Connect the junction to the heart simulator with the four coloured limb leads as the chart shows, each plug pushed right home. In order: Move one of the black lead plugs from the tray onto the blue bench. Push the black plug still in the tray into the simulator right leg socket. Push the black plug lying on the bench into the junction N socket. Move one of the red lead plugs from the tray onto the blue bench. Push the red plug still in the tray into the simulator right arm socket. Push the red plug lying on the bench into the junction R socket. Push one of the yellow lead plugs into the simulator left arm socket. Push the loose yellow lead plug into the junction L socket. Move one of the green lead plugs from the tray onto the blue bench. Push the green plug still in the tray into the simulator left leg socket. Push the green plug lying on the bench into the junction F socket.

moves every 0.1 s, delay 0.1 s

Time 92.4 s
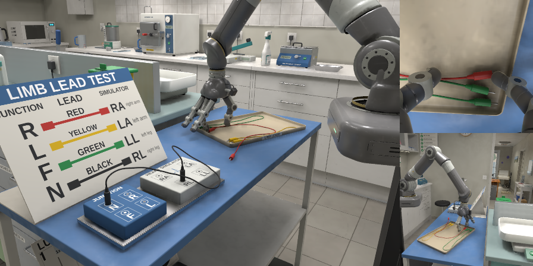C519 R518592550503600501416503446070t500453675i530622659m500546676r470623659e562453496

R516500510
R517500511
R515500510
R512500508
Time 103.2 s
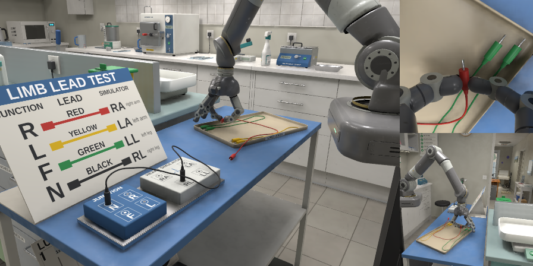C519 R523591554498600501413498550006t500483657i530600674m500512659r470600675e559452491

R478493457502519502500e490488463
R474497450503522502500
R473499448503523503500
R475499450503523503500
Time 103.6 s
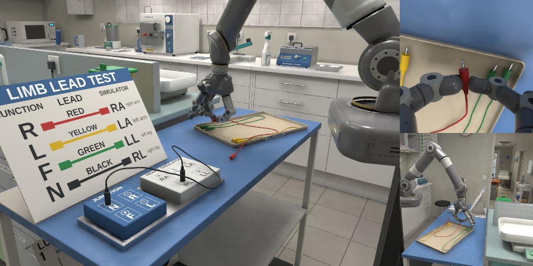C519 R513586536495600505431493572006t500483657i530597676m500512659r470600675e556446476

R477498454504522502500
R478498456504521501500
R478498457504521501500
R479498459504521501500e493502463
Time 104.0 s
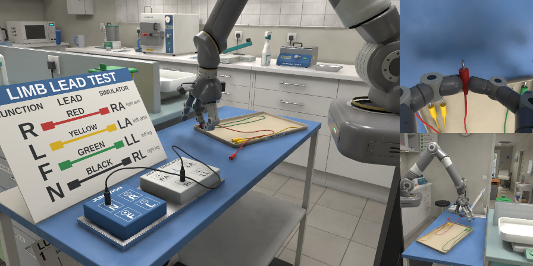C519 R503585515495599513460486591006t500483657i530597676m500512659r470600675e552444456

R479498460504521501500e496502468
R479497460504521501500
R480496458504521500500
R479495455504522500500
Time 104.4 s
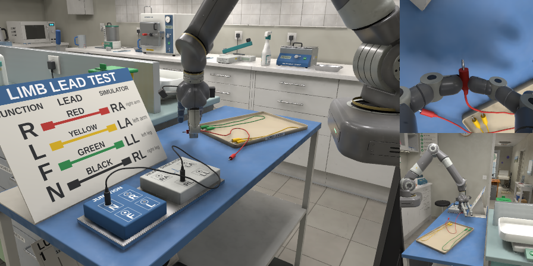C519 R494584497498598520492480598006t500483657i530597676m500512659r470600675e549446440

R478494451505524499500
R477493447505526498500
R478494447505526498500
R481496451505524498500
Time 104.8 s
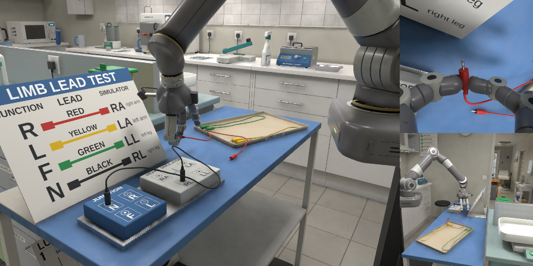C519 R484581475508596526528473592006t500483657i530597676m500512659r470600675e546454418

R486501462504520498500
R491507474502515498500
R496512487501509498500
R500513496500504499500
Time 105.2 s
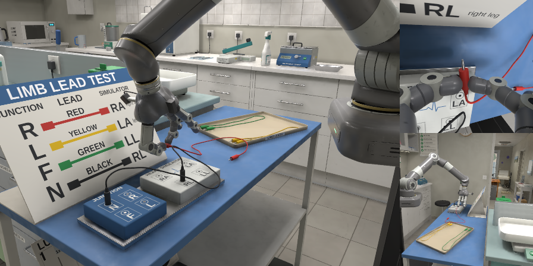C519 R478581458519594528554466577006t500483657i530597676m500512659r470600675e543464405

R501508500
hold
hold
R501501500
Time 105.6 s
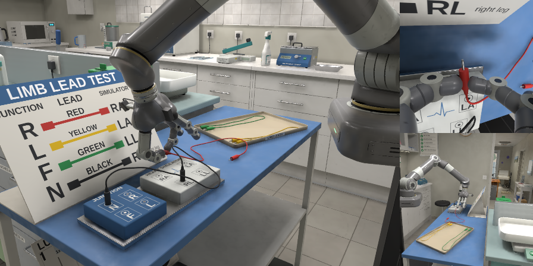C519 R478584457521594527556466575006t500483657i530597676m500512659r470600675e541467404

R503505501
R506510502
R506512503
R504512503
